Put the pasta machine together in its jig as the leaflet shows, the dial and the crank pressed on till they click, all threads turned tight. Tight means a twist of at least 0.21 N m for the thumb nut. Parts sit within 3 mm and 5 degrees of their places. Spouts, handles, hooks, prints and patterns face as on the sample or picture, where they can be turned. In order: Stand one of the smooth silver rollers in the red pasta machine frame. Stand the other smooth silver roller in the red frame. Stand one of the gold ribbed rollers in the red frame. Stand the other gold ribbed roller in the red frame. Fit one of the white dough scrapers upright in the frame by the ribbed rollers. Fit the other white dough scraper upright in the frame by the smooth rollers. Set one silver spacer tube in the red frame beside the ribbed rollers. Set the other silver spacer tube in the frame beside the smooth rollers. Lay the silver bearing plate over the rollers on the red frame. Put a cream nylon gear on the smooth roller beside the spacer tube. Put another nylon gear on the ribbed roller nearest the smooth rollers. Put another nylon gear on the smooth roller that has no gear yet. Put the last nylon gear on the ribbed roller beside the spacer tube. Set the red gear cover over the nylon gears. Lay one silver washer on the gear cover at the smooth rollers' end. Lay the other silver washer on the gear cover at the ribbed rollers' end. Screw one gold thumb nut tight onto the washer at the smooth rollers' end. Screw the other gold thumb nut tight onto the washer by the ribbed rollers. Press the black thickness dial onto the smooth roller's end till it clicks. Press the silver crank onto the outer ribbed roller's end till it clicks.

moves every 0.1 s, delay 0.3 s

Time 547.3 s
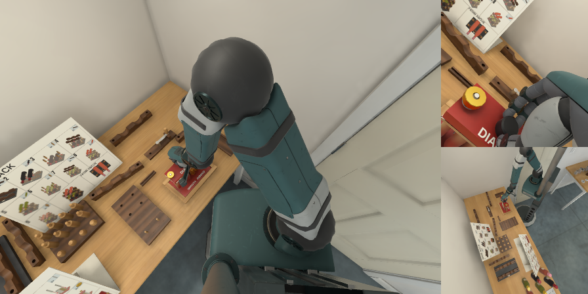C564 R462682322500600500422500562019t514530623i523564625m505562625e504544294 E504564

hold
Rt503526490i498486495m500486494
Rt501509498i498495499m500495498
Rt500499500i499501500m500501500
Rt500497500i499503500m500503500
Rt500496500i500505500m500505500
R500500500t500493500i500507499m501507499
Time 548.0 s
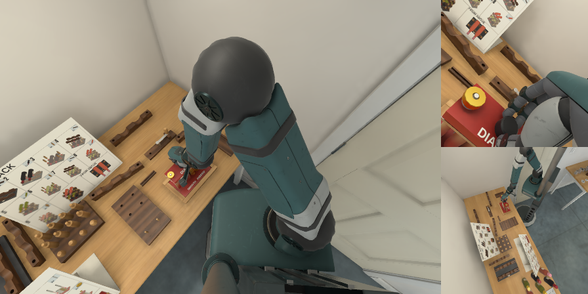C564 R462682322500600500422500562021t514528624i524565626m505564626e505544294 E504564

Rt501495500m501507499
Ri500501500m501503500
R500499500t501500500
R500491500
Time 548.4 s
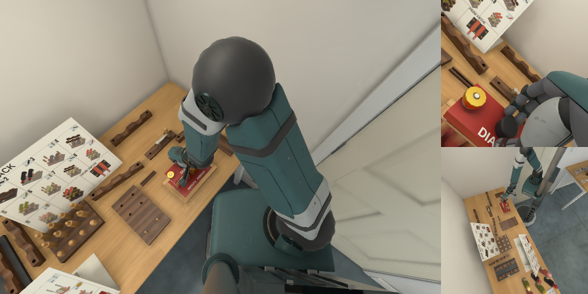C564 R462682322500600500422500562034t514522624i524572625m505571625e504544294 E504564

R500482500
R501476500
R501476499
R500485500
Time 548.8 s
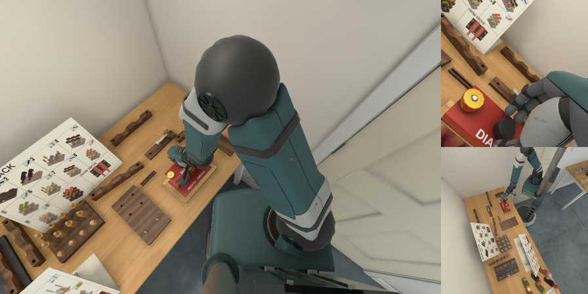C564 R462678322500600500422500562034t515522624i524571625m506572625e507541291 E504564

hold
hold
R500500500
R500499500
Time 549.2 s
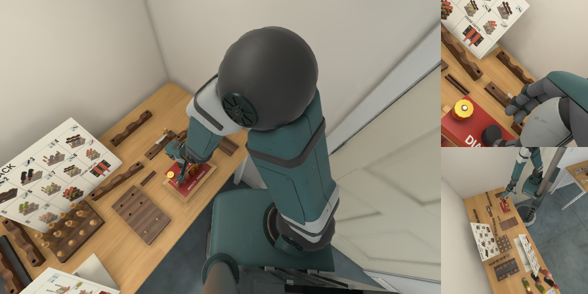C564 R462672322500600500422500562034t515522624i524571625m506572625e512537288 E504564

R498496503t500505499i500497499m500497499
R494495508t500500501i500499500m501500500
R488500516500501500500t500507499i500496499m500496499
R482508524500502500500t501515497i499493499m500493498
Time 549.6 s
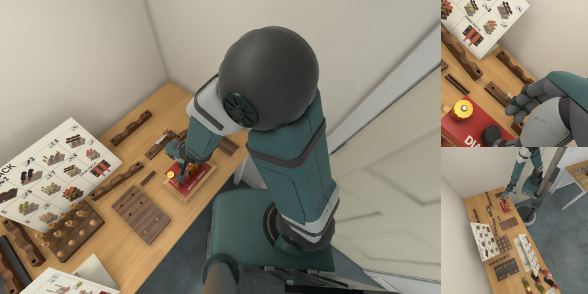C564 R462671323500600500422500562032t515523624i524570625m506571625e512537287 E504564

R475514533500503500500t500498500i500501500m500500501
R470517539500503500500i500504501m500503501
R468518541
R468518541501502501500m500502500
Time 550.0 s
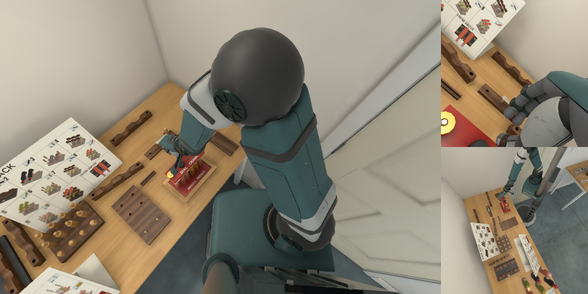C564 R454674332500600500423501564018t516533622i523566624m506566624e508541292 E504564

R469519542501502501500
R469521541500502501500
R472528537500502500500
R477537530
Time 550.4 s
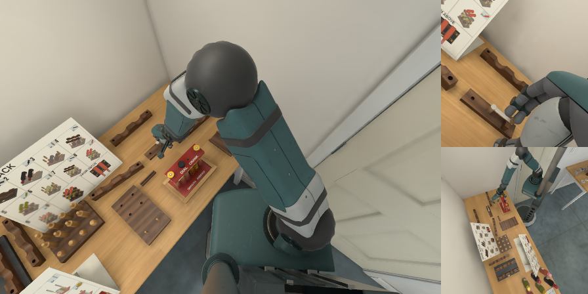C564 R441681349500600500425500566032t515523624i524570625m506570625e499553303 E504564

R486545520501501501500
R493547510
R498539504
R500528501
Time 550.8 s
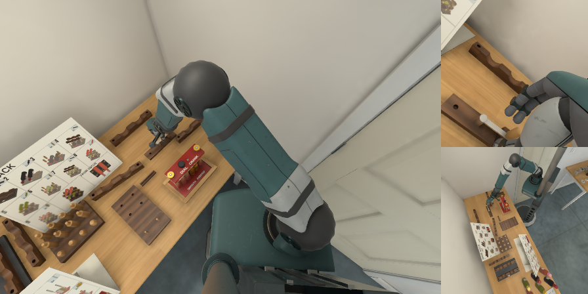C564 R432696361501600499427501568032t515523624i524570625m506571625e491569311 E504564

R501515500
hold
hold
hold
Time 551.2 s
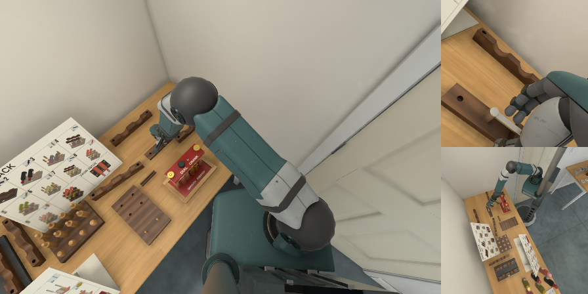C564 R431708362500600500427500568032t515523624i524570625m506571625e488580315 E504564

R493504503
R484509506500499500500
R478513509500498500500
R477515509
